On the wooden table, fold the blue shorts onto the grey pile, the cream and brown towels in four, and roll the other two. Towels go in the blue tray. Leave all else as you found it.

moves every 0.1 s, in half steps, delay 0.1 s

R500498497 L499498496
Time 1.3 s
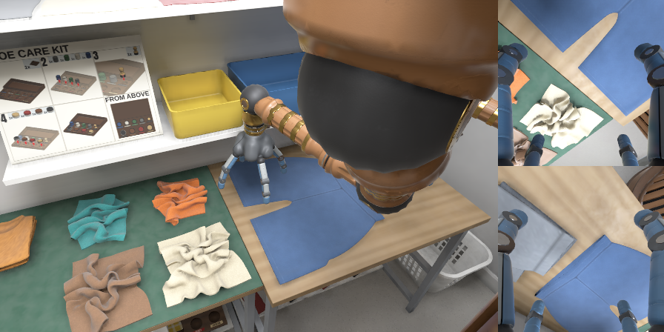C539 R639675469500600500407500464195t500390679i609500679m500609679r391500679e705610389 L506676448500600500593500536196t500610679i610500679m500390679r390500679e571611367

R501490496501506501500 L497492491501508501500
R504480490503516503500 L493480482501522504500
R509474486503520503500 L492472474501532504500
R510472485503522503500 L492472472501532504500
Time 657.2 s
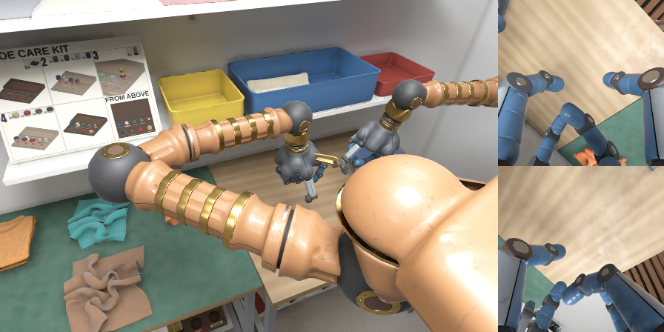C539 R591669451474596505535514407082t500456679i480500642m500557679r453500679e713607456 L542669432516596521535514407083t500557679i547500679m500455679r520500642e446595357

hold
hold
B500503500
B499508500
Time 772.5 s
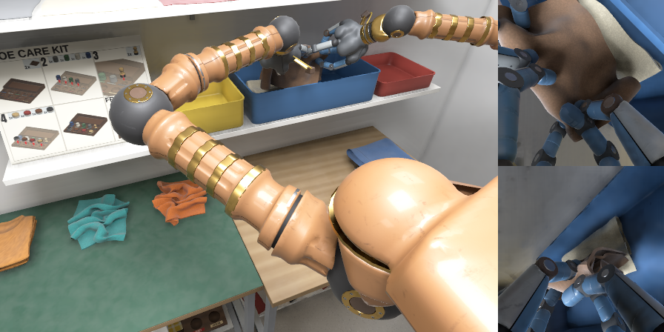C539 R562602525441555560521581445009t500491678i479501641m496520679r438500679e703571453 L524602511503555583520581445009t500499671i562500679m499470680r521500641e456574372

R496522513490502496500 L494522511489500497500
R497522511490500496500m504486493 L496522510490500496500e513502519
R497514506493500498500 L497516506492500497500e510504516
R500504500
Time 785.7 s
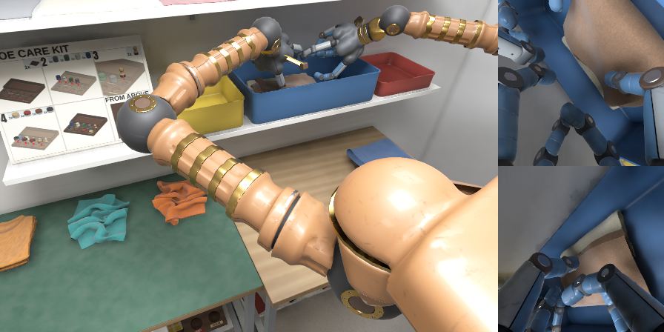C539 R560607531434557548521576439057t500483679i480500642m500559679r438500679e703577455 L524607518516558580531574440063t500559679i563500679m500477679r521500642e456580375

hold
hold
R504486487501502501500 L500484486501500501500
R507474482503502503500 L503472477503498503500
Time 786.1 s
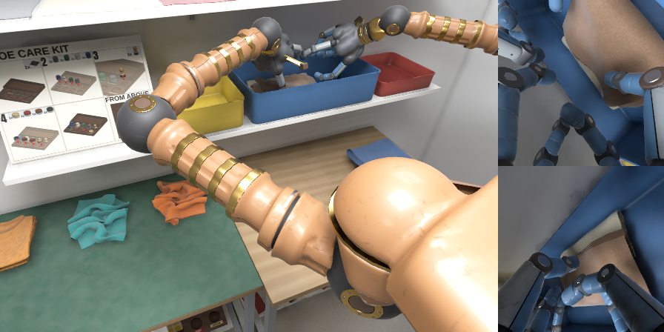C539 R560607531434557549521576439057t500483679i480500642m500559679r438500679e703577455 L524607518516558580531574440063t500559679i563500679m500477679r521500642e456580375

R509468477503502503500 L506468472504498504500
R509468475504502501500 L506468472504498504500
R510474473 L506474469503498503500e497484489
R510480470501502501500 L506480466503498503500e496486487
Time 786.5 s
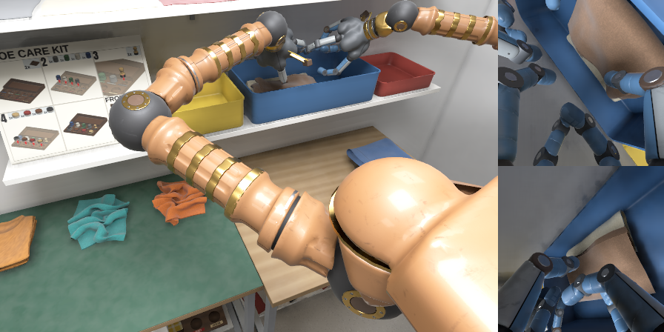C539 R563600526434555551519578441057t500483679i480500642m500559679r438500679e706574453 L525600512513556582530576443063t500559679i563500679m500477679r521500642e455577371

R512480469503502503500 L508480465503498503500e495486486
R513480468 L509480463503498503500e496486487
R515486463503502500500 L509484461503496503500e495490486
R515488458504502499500 L509488458503496503500e496492487
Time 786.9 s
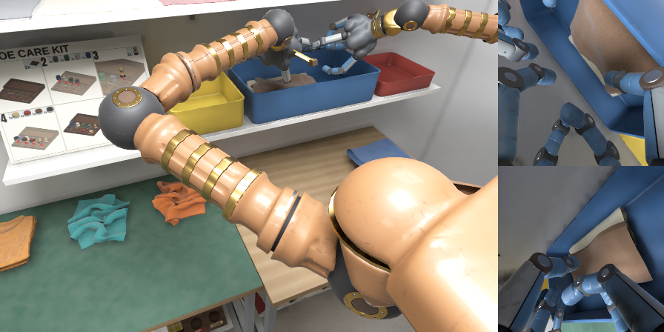C539 R565596520434553553517580442057t500483679i480500642m500559679r438500679e710571450 L526596505511554583529578445063t500559679i563500679m500477679r521500642e453573367

R515488458503502500500 L510490456501498504500e496486484
R515490458503502500500 L510490456501498504500
R516492456504502499500e517488486 L512492455503498503500
R518494455506502497500e516484485 L512494452503498503500
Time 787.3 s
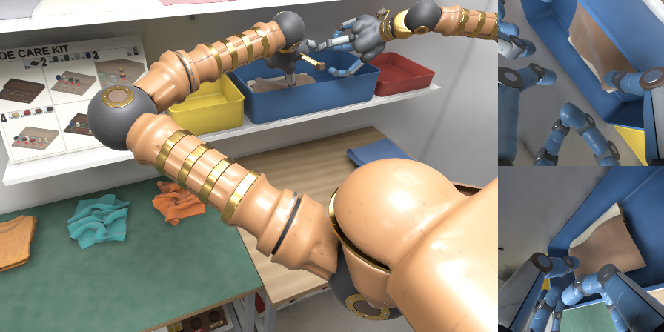C539 R569594511435551556516581444057t500483679i480500642m500559679r438500679e715569446 L529594495507553585528580447063t500559679i563500679m500477679r521500642e451570362

R518494452506502497500 L511496451501498504500
R518494449506504497500 L513496451501498504500
R519496451504504496500 L513498451501498504500e496488484
R518496449504502496500 L512500449501496504500e496488484
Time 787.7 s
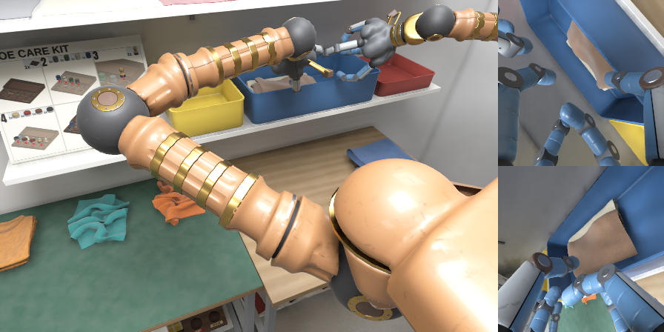C539 R573593500437550560516584448057t500483679i480500642m500559679r438500679e720566442 L532594485504552586526582449063t500559679i563500679m500477679r521500642e450568357

R516496448506502494500 L515500449503496503500e497490486
R518498452506504494500 L512500452503498503500e499492487
R510498470 L507498470
R502498490 L502500490499500501500
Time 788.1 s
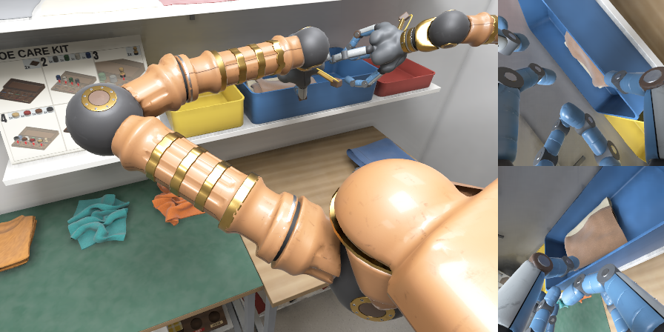C539 R577593490440549563518585451057t500483679i480500642m500559679r438500679e723562438 L534594475501550587525584452063t500559679i563500679m500477679r521500642e449565353

hold
hold
hold
L503496494
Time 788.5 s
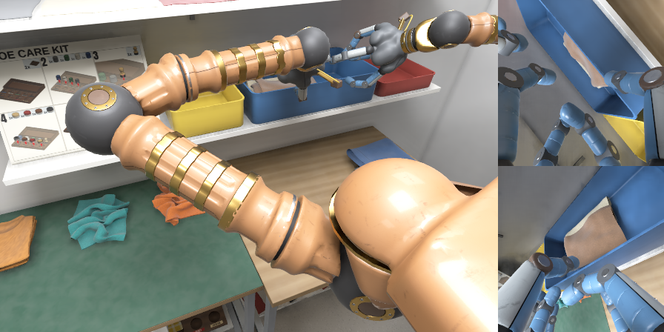C539 R577593491440550563518585450057t500483679i480500642m500559679r438500679e723562438 L534594475501551586525583451063t500559679i563500679m500477679r521500642e449565353

R502496493 L503496494
R502496493 L504496493
hold
hold
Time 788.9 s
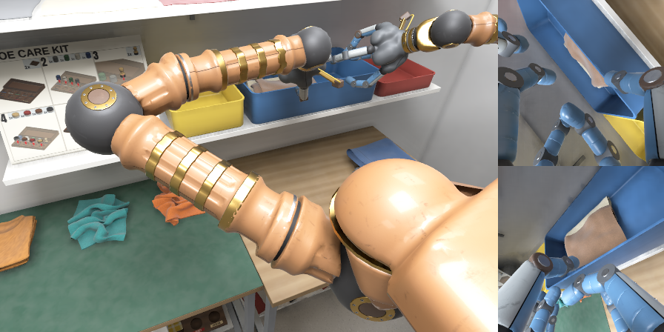C539 R577592490440550563518585450057t500483679i480500642m500559679r438500679e723561438 L535594474501550586525583451063t500559679i563500679m500477679r521500642e449564353

R502506470493502496500e493520515 L502504470493502498500
R504514441485502493500e486518517 L502512442484502498500
R502518428483502491500 L501514429482502498500
R499518428483502491500 L504514429482504498500e492488466
